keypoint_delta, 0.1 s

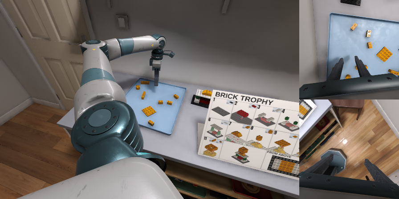R 464 344 -197, 0 100 0, 38 0 -93, 128. L 46 497 748, 1 100 0, -12 0 -99, 46. Base. Head 68 41. Camera 591, 0 66 75, 100 0 0

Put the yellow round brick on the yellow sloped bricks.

R500500500 L437508521502499500494499501 B500500500
